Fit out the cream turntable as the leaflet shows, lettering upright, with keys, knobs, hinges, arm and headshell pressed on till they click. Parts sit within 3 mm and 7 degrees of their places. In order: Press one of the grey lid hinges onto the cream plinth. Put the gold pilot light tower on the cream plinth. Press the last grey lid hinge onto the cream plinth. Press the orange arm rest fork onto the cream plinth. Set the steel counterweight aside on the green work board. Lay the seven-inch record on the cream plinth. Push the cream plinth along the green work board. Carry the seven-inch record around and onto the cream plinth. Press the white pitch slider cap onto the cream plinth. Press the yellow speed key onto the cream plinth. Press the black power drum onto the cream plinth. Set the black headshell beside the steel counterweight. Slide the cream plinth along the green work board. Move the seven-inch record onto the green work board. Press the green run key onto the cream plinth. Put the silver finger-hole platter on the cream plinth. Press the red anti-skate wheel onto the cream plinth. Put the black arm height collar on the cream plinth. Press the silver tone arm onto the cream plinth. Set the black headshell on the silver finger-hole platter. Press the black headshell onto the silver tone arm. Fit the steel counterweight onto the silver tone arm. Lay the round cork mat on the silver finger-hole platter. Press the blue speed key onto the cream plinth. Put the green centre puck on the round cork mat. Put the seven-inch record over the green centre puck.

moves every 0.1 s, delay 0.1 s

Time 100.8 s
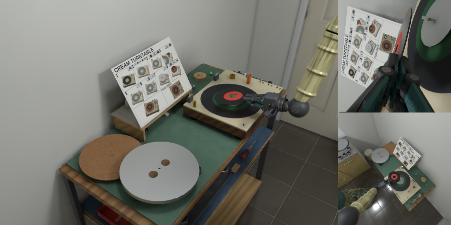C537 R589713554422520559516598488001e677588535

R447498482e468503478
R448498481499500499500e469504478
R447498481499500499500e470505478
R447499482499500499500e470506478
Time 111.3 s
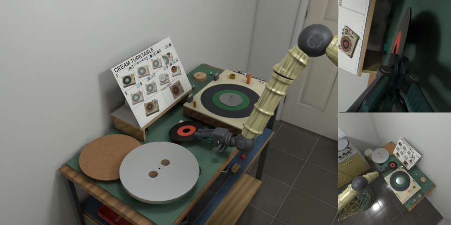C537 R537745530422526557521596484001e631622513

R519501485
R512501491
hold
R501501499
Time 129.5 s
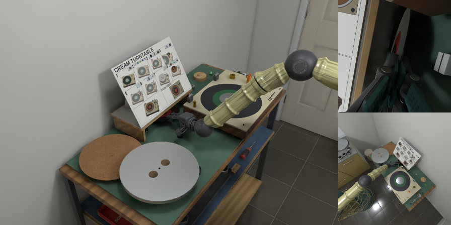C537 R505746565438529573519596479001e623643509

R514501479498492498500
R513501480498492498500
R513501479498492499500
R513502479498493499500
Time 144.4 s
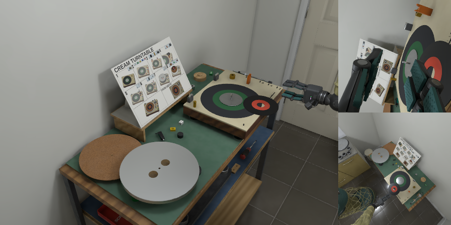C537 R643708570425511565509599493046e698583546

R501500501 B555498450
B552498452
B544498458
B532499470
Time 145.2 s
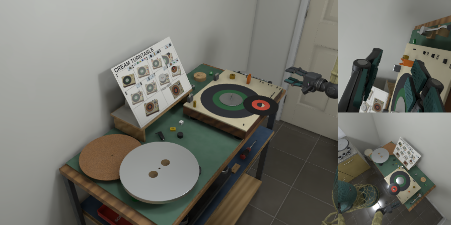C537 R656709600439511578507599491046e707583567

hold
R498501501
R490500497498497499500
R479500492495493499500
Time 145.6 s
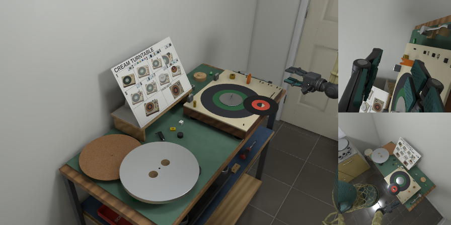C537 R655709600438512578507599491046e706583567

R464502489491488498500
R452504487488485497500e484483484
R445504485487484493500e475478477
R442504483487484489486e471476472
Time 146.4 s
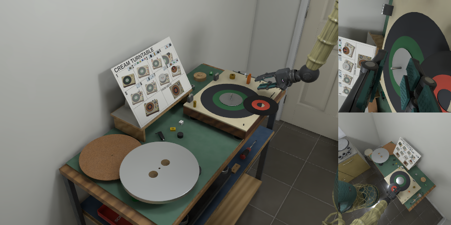C537 R613713589424550541540586469032e687569550

R443504484495492478500e458489464
R443504484496494477500e457494465
R444504484497496477500e455499467
R444505484499497477500e453505468
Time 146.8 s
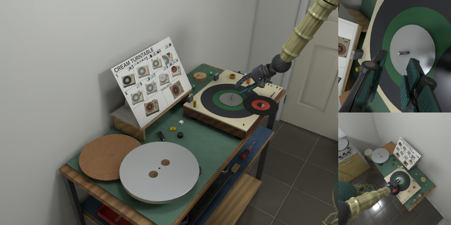C537 R588715582440575529568566469032e668564535

R443505485500499477500
R444505485501501477500e444517463
R444504486503505476500e440524461
R444504486504508476500e439532461
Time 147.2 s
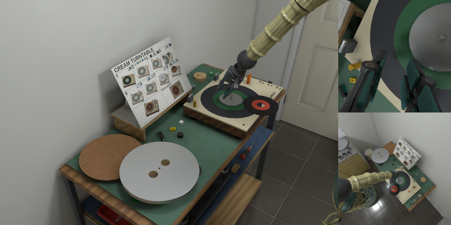C537 R563717576469591529586539469032e646568520

R443505484502510479500e447540477
R443505483500511482500e460547504
R444505485497512486500e473553530
R446506488493512491500e478559536
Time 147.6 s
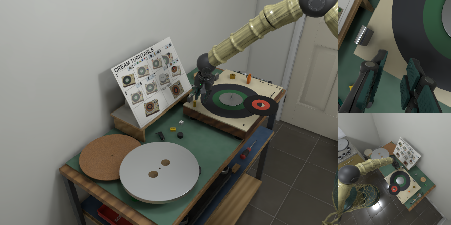C537 R538719569502595532589513456032e624585512

R453512490490511496500e479558527
R461520490490509499500e480554517
R476528493494505500500e484542510
R489533497
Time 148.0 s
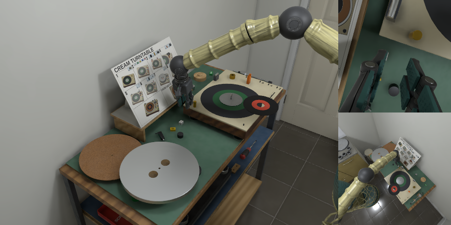C537 R518725565513598518581500442032e614610524

R497535500
R500535500500500501500
R500531500
R500525501
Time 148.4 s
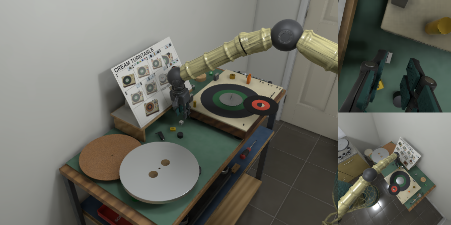C537 R517742564513598517581499441032e609624525

R500514500
hold
hold
R501500500
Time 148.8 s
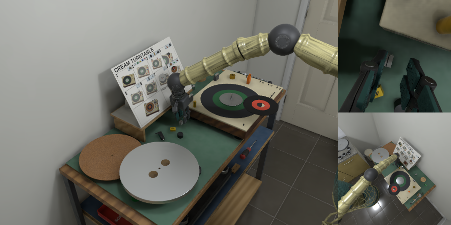C537 R517745564513598517581500441032e608626525

hold
hold
hold
R500499501
hold
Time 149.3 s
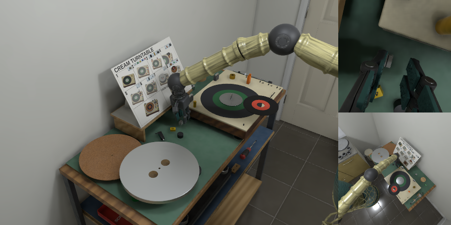C537 R517745564512598517581500441032e608626525

hold
hold
R496506501
R493513503500499500500
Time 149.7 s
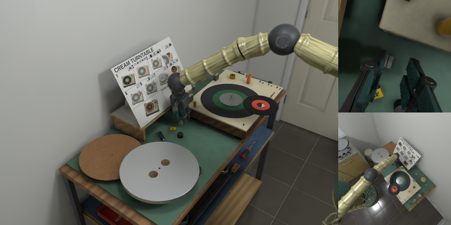C537 R517745565512598517581500441032e608626525

R495517503
R498515502e500513504
R500509500
hold
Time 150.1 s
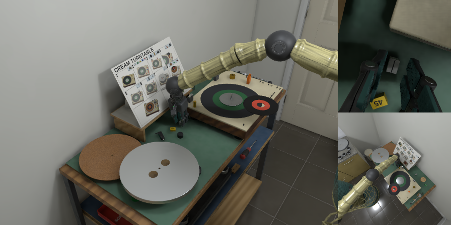C537 R515752566513598517582500442032e607634526

hold
hold
hold
R500500500500500501468
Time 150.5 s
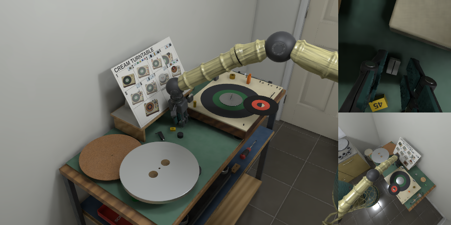C537 R515752566512598517582500442032e607634526

hold
R500500500500500500500
hold
R500497499
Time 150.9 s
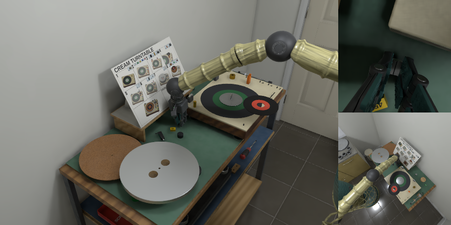C537 R515752566512598517582500442015e607634526

R500486499
R500472500
R500456500
R501446499
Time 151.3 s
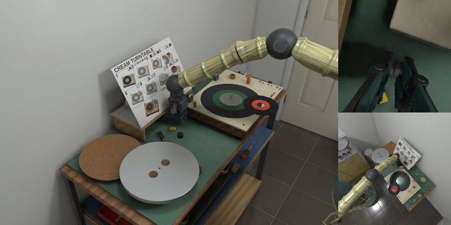C537 R515747566512598517582500442015e608629526

R503441500e513463499
R508444502500499499500e517463502
R524458507499492500500
R543473512498484500500
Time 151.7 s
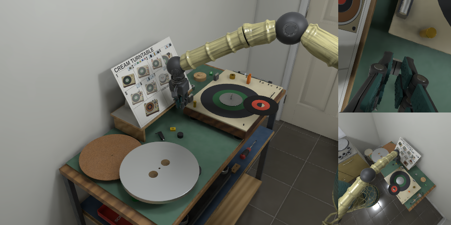C537 R516723566511598517582501443015e613613525

R554488513497480500500
R557498514497479500500e546465528
R558504515497479500500e547472531
R558505515497479499500e548477530
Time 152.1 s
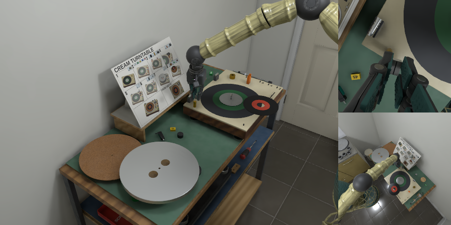C537 R537716571506598517594500467015e631594534

R558504515498479500500e548479528
R558503514499479500500e549482526
R558503514499479500500e551485526
R557503515499479500500e552488525
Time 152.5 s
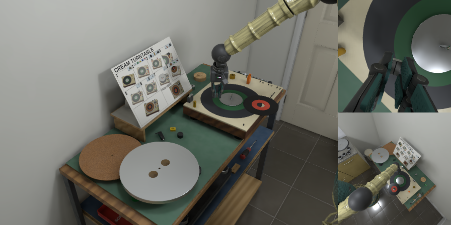C537 R562718577500599516600500499015e652584545

R557503515500479500500e553490524
R557503514500479500500e555494523
R557503514500480500500e557496521
R558504514500480500500e559499520
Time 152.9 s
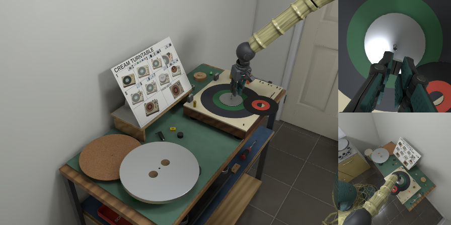C537 R587719584494599515595501531015e676579556

R557503515501479500500e560500518
R557503515502479500500e562503516
R557503515502479501500e565505514
R556504514502480501500e567509512
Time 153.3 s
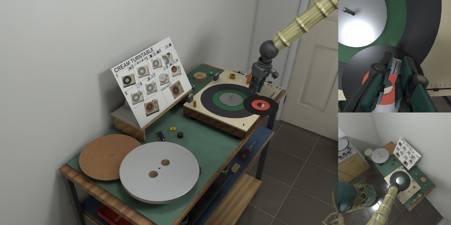C537 R616721591488598514579501562015e710580565

R550506512502482500500e559512510
R540509509501485500500
R523514506501491500500
R507517502
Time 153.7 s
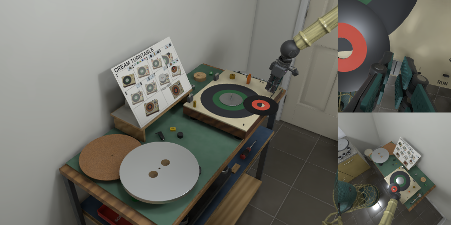C537 R636724596483598512561501579015e730585568

R500512500
R498504499
hold
hold
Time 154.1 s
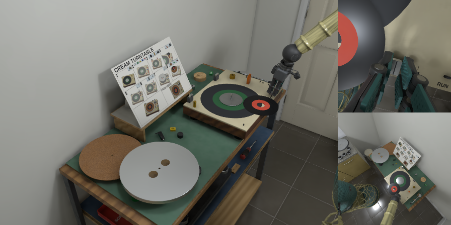C537 R636729596483598512560500580015e728586569

hold
hold
hold
hold
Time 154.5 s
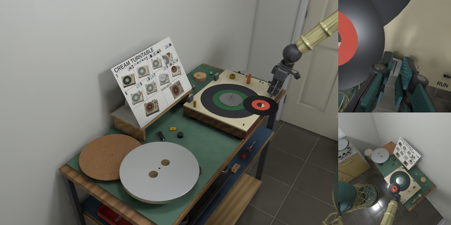C537 R636729596483598512560500580015e728586569

hold
R499499499
hold
hold
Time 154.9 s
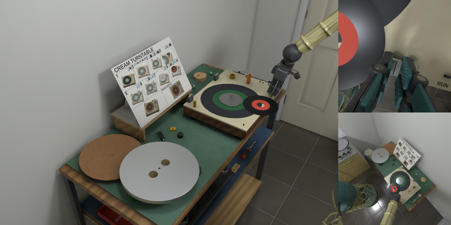C537 R636728596483598512560500580015e728586569

hold
R502500499499501499500
R503500499499502498500
R502502499
R500504499
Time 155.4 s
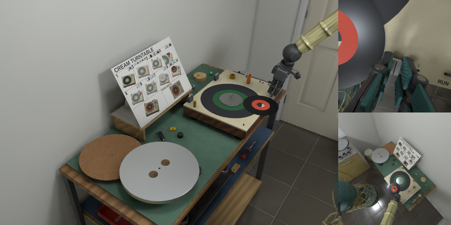C537 R637729595485598512561500579015e727585569

R500506499
R500507499e498504503
R500510499e497506504
R500511499e495506504
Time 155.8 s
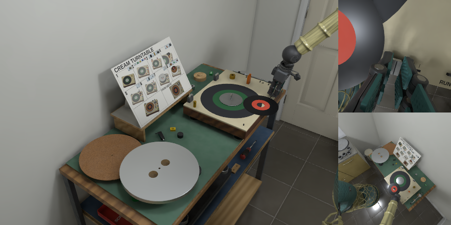C537 R637731595485598512561500579015e726586569

R500512499
hold
hold
R500511499
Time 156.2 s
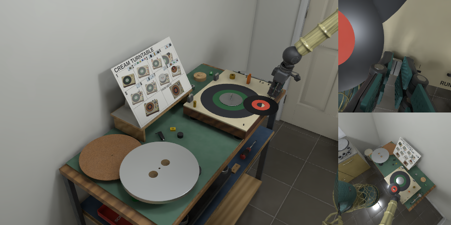C537 R637731595485598513561499579015e726586569

R500510499
R500506499
R500502499499500500510
R500501499499500500509
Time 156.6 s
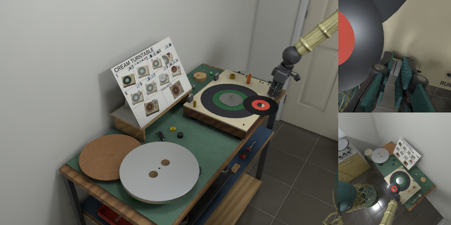C537 R637731595485598512562500579015e726586569

hold
hold
R499497499
R499485499
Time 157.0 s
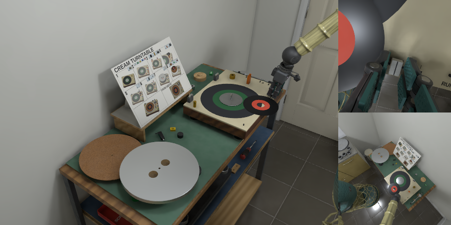C537 R637732595485598512561500579024e726587570

R497473499500499500519e513491492
R482470493500499499500e500491494
R464475488500498498500e479493496
R449487484499497498500e459496499
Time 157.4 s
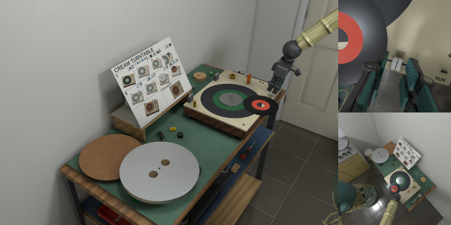C537 R634722594485598512561500579038e728584567

R443497482498497498500e449501501
R442500481499497498500e446505501
R443501481499497498500e447508500
R443500481499497498500e449509498
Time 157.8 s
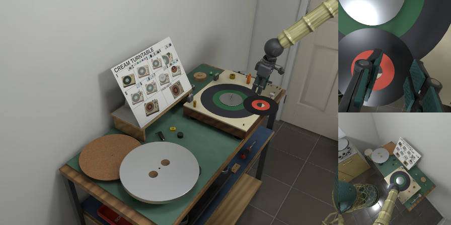C537 R611719587488599510557499582043e708583567

R443500482499497498500e450510497
R443500482498497499500e451512496
R442500481498497499500e452514494
R443501481499497499500e453516493
